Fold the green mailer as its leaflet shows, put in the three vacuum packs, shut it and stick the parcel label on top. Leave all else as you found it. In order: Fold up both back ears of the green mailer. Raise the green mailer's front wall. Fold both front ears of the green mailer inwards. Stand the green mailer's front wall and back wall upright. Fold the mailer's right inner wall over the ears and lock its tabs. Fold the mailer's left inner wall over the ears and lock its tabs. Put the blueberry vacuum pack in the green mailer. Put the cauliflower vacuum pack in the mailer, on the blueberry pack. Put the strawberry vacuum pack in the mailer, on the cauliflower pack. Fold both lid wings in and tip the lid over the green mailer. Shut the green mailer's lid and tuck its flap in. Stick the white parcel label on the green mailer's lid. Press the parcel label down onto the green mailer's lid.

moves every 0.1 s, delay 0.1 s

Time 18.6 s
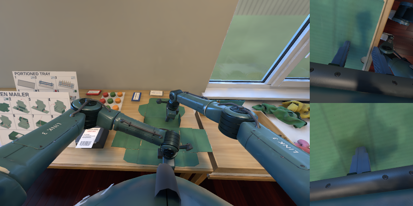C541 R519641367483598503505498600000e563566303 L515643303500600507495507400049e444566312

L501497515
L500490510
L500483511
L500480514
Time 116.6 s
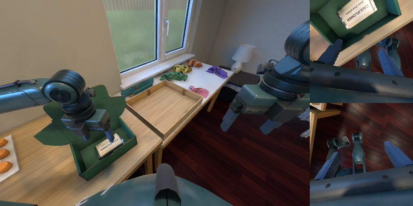C542 R562564293500600500600500493096e628527262 L451588301500600500600500493080e380542280

B500504513
B500506521
B500508529
B499511537
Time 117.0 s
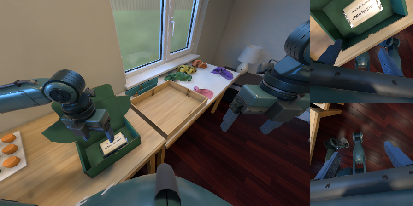C542 R562564293500600500600500493096e629527261 L451588301500600500600500493080e381542281

B499513543
B499514550
B499515555
B499517561
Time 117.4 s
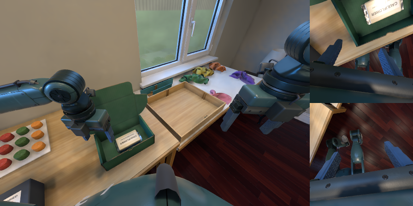C542 R562564293500600500600500493096e629527259 L451588301500600500600500493080e382542282

B498519566
B498521572
B498522576
B498522579
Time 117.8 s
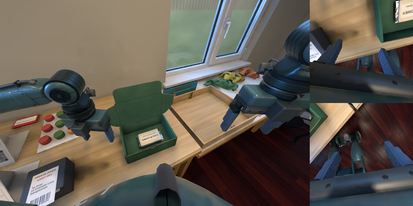C542 R562564293500600500600500493096e630527258 L451588301500600500600500493080e383542283

B498523581
B498524584
B498525586
B497525588
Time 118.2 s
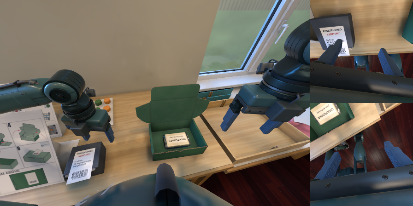C542 R562564293500600500600500493096e630527258 L451588301500600500600500493080e383542284

B497525588
B497525588
B498524587
B498524585
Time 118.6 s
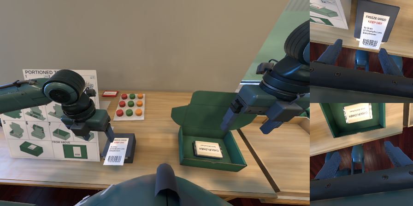C542 R562564293500600500600500493096e630527258 L451588301500600500600500493080e383542284

B498523583
B497523580
B498522577
B498521573
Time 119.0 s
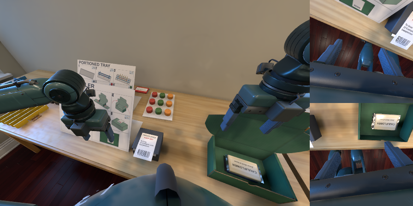C542 R562564293500600500600500493096e630527259 L451588301500600500600500493080e383542283

B499519569
L501500500 B498518563
B499517557
B499515552
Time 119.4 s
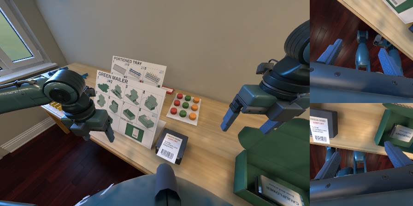C542 R562564293500600500600500493096e630527259 L452588301500600500600500493080e382542282

B499513546
B499511539
B500509532
B500507524
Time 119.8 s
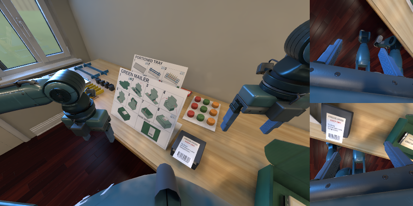C541 R562564293500600500600500493096e629527261 L452588301500600500600500493080e381542282

B500505517
B500502509
B500501506
B502501511
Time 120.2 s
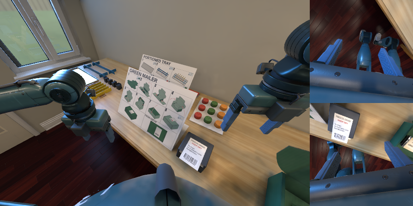C542 R562564293501600500600499493096e628527262 L452588301500600500600500493080e380542280

B505504524
B509506538
B511508550
B513509560
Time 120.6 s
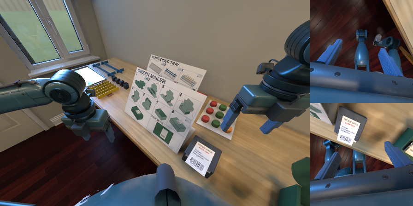C541 R562564293500600500600500493096e629527259 L452588301500600500600500493080e381542282

B515510568
B516511575
B517512578
B517512579
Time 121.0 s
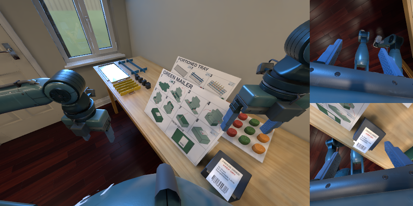C542 R562564293500600500600500493096e629527257 L451588301500600500600500493080e382542282

B517512577
B515511572
B514510566
B512509557
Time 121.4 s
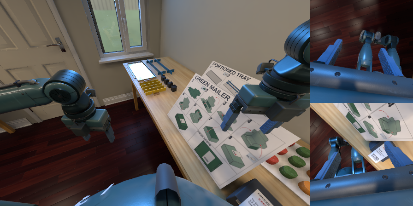C542 R562564293500600500600500493096e629527258 L452588301500600500600500493080e382542282

B510507547
B508505534
B505503521
hold
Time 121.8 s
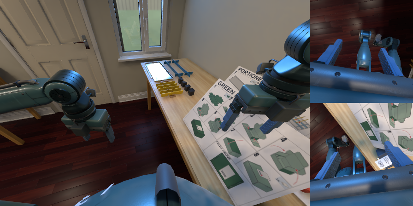C542 R562564293501600500600499493096e628527261 L452588301500600500600500493080e381542281

hold
hold
hold
hold
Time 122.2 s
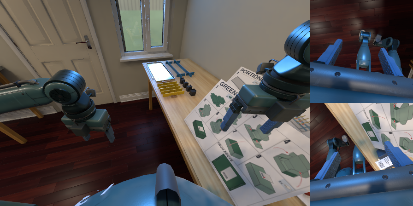C541 R562564293500600500600500493096e628527262 L451588301500600500600500493080e380542280

hold
R520493506498512500500
R540486513496524501500
R551484515495530502500
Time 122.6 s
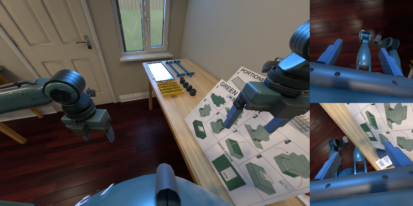C542 R567562295500600498598500482096e629527261 L452588301500600500600500493080e380542280

R552486514494531502500
R552488513494531502500
R552489512495530502500
R553491511496530503500
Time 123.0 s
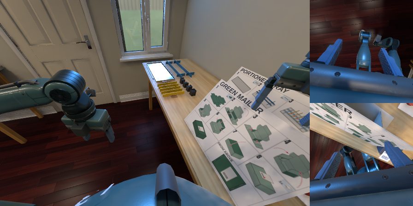C542 R588556301494599491581500442096e633530251 L452588301500600500600500493080e380542280

R553492510496531503500e504498482
R553493509497531503500e502492485
R553494508498531504500e502493485
R554497506498530504500e501495489
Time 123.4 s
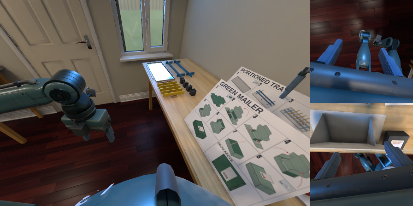C542 R610552306484598491549500413096e634529245 L452588301500600500600500493080e380542280

R555499504498530504500e501497491
R554501502499530504500
R554504501500531505500
R554509499500531505500
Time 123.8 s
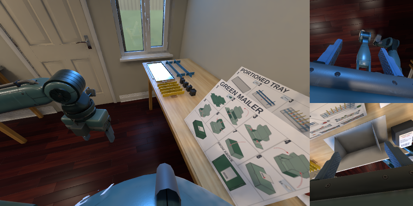C542 R632552307474597498508500400096e635529241 L452588301500600500600500493080e380542280

R554512498500531505500
R552517497501530504500
R549523496502530504500
R546530496503531503500
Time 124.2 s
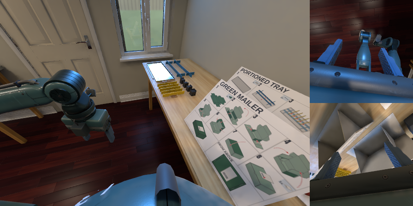C542 R653558307468594511465500406096e635531240 L452588301500600500600500493080e380542280

R542536498503531503500
R536542502503531503500
R531547506504531503500
R525550511505531502500
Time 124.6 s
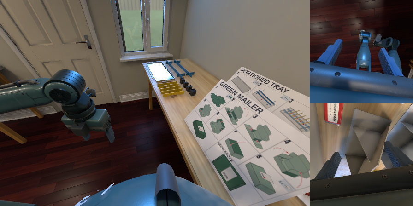C542 R670573307471591529429499430096e636535237 L452588301500600500600500493080e380542280

R520550515505531502500
R516550519505530501500
R514550523506530501500
R512549525506531500500
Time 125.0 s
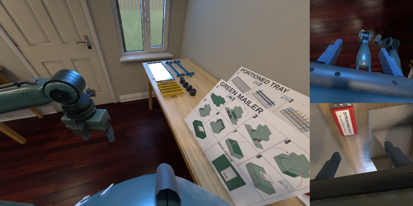C542 R677594314484588544406500466096e636539233 L452588301500600500600500493080e380542280

R510546525506529500500
R506529517504518500500
R502512507502507499500
hold
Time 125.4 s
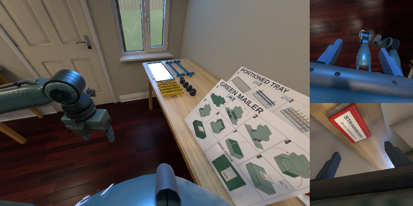C542 R681609322499585553400499499096e636542236 L451588301500600500600500493080e380542280

R500500500
R501501501
R505510503500497501500
R509520504500495501500
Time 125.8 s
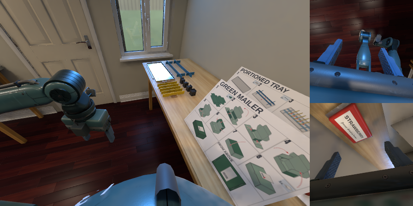C542 R681610322500585553400500499096e636542236 L452588301500600500600500493080e380542280

R508527504500496500500
R505528502
R502526500
R501524500
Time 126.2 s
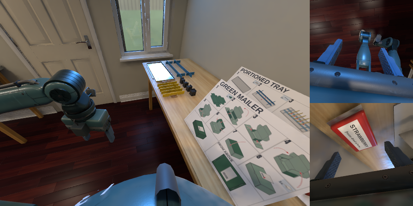C542 R684620323496585553400500494096e634546246 L452588301500600500600500493080e380542280

R500519500
R500515500500500500467
R500508500
R500504500
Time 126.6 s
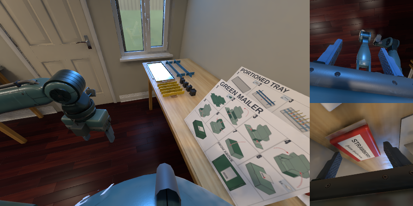C542 R684628323497585553400500494087e633551250 L452588301500600500600500493080e380542280

Re499503497
R500501500
R500501499
hold
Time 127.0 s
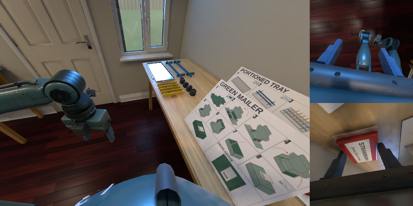C542 R684628323497585553400500494069e633553250 L452588301500600500600500493080e380542280

R500501500500500500493
R500500500500500500504
R499493500
R498483500
R494469499
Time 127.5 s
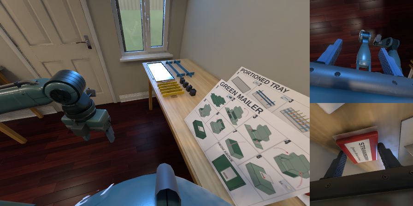C542 R684628323497585553400500494069e633552249 L451588301500600500600500493080e380542280

R489459495499498500500
R487453485493486499500
R489450476487476498500
R493447480487478498500
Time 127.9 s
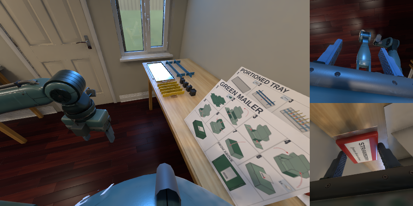C541 R680612320494586550401501487069e636544239 L452588301500600500600500493080e380542280

R496446489490487499500
R498445500494497500500
R499445507498504500500
R499445511500508500500
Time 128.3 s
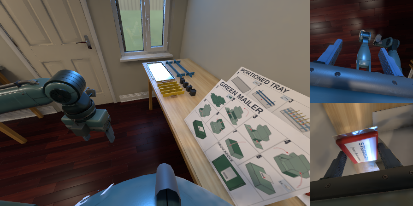C542 R679590315488593535406500467069e636539239 L452588301500600500600500493080e380542280

R498446512500509501500
R492449512500508501500e497484512
R485455511499506500500e497484506
R474463508497496498500
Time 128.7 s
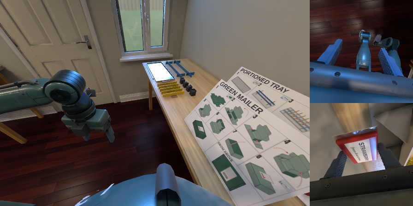C542 R677567319491593536402500478069e635534243 L452588301500600500600500493080e380542280

R464470506494485497500
R454477505492479496500
R447482504492478496500
R443485503492477496500
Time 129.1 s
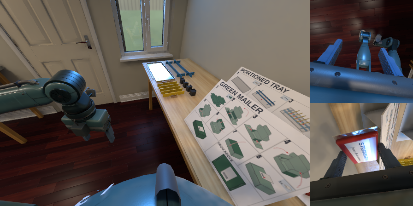C542 R663554322491595528407502464069e634530245 L452588301500600500600500493080e380542280

R442486502492477496500
R442488501491477496500
R443491500492478497500e496491511
R442496498494478498500e497494508
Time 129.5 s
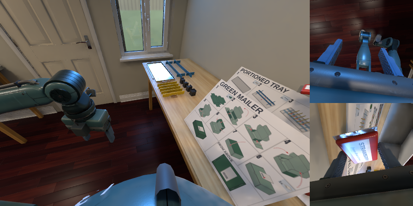C542 R640548322492599514423503436069e633528248 L452588301500600500600500493080e380542280

R442500496496479500500e498497504
R442505494498479502500e499500503
R442509493500479503500e500501500
R441513491500479504500
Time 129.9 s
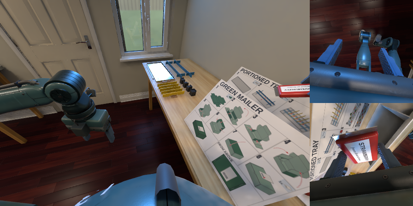C542 R616547320492599506446500416069e632526250 L452588301500600500600500493080e380542280

R441514490500479504500
R441514489500480504500
R441515489501480504500
R441515489501479504500
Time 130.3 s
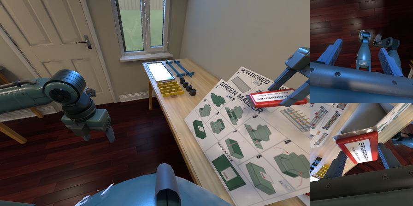C542 R593553316487599503473499404069e632527252 L452588301500600500600500493080e380542280

R441515489500479504500
R440514489500479504500e490493522
R440514489500480504500
R441514489500480504500
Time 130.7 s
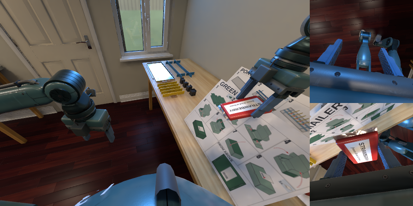C542 R569559311483599499502499400069e629525260 L452588301500600500600500493080e380542280

R445514490500481504500
R464509494500487503500
R485503497
hold
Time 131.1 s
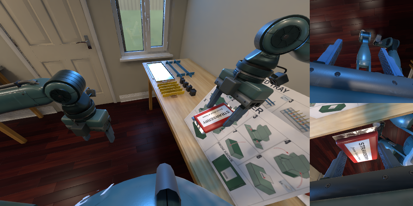C542 R549564306481598495527500404069e622524271 L452588301500600500600500493080e380542280

hold
B500500499
B497498493
B492496482
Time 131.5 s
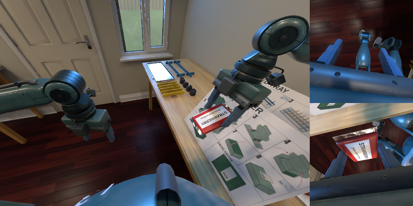C542 R548564306480598494528500404069e622524271 L452588301500600500600500493080e380542280

B485493469
R501500499 B479490456
B474487445
B470486435
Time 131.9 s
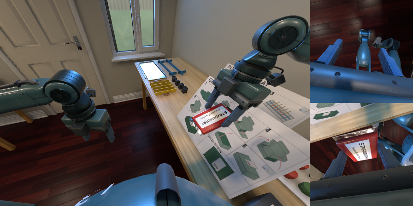C542 R548564306480598494528500404069e622524271 L452588301500600500600500493080e380542280

B467485428
B465484424
B463483421
B463483421
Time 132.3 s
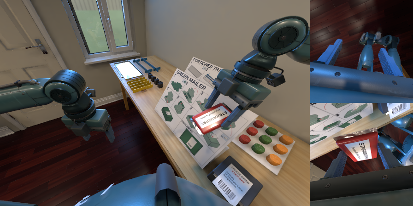C542 R548564306480598494528500404069e622524271 L452588301500600500600500493080e380542280

B464484423
B466485427
B470486434
B474487443
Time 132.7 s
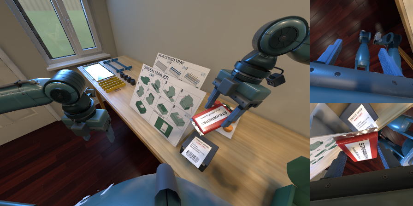C542 R548564306480598494528500404069e622524271 L451588301500600500600500493080e380542280

B479490454
B484492465
B490495478
B496497490
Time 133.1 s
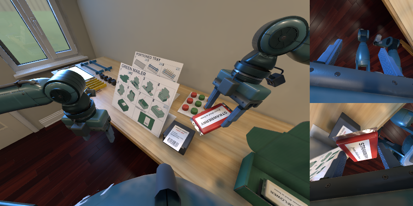C541 R548564306480598495528500404069e622524271 L451588301500600500600500493080e380542280

B498496492
B497492483
B493485468
B490479455
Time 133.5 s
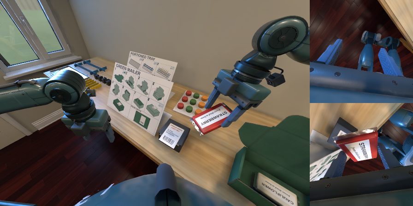C542 R548564306480598494528500404069e623524271 L452589301500600500600500493080e380542280

B487473444
B484470436
B482467429
B481465425
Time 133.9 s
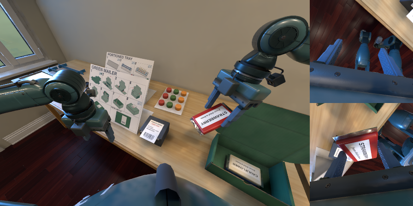C542 R548564306480598494528500404069e622524271 L452588301500600500600500493080e380542280

B481464422
B481465422
B482466425
B483468430
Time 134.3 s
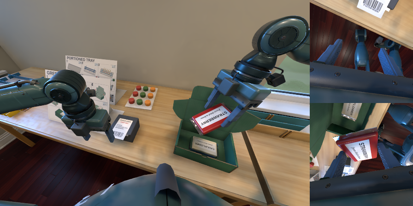C542 R548564306480598494528500404069e622524271 L451588301500600500600500493080e380542280

B485471437
B487475446
B490480457
B493485469
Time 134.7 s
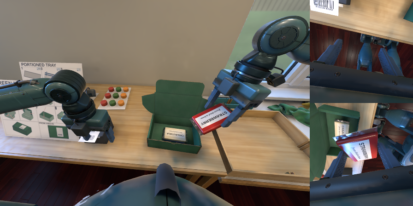C542 R548564306480598494528500404069e622524271 L451588301500600500600500493080e380542280

B496491481
hold
hold
hold
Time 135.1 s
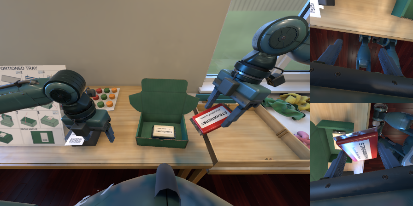C541 R548564306480598494528500404069e622524271 L451588301500600500600500493080e380542280

hold
hold
hold
hold
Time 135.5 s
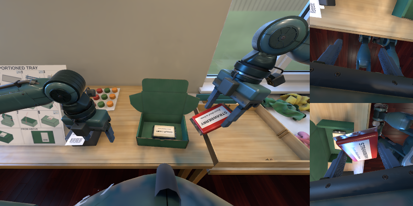C542 R548564306480598494528500404069e622524271 L452588301500600500600500493080e380542280

R500498500 L500499500
R500493500e500493500 L500493500e500493500
R500484500e500484500 L500484500e500484500
R500477500e500478500 L500477500e500478500
R500475500e500477500 L500474500e500477500
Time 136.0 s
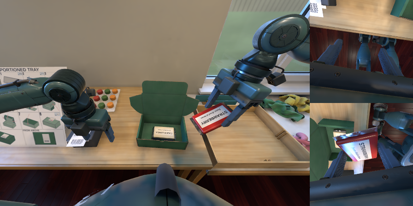C542 R548564306480598494528500404069e622525271 L452588301500600500600500493080e380543280

R500475500e500477500 L500475500e500477500
R500480500e500478500 L500480500e500478500
R500488500e500484500 L500488500e500484500
L500496500
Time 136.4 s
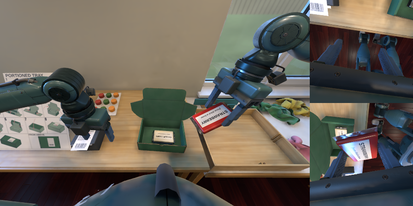C542 R548563306480598494528500404069e622525271 L452588301500600500600500493080e380543280

hold
hold
hold
hold
R488515509499503503500
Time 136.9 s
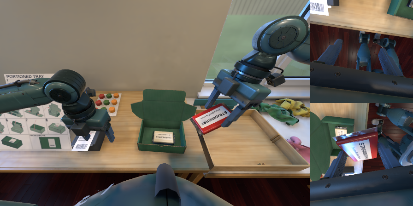C542 R548564306480598494528500404069e622524271 L452588301500600500600500493080e380542280

R475531519499507506500 L500500500
R470541523498508508500
R472542522499508508500
R473542521499508508500
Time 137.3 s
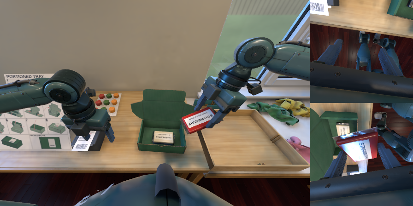C542 R540574312473596494521500402069e619528277 L452588301500600500600500493080e380542280

R473542521500508508500
R473542522500509508500e488521515
R473543522500509508500e486521516
R472542522500508508500e484524515
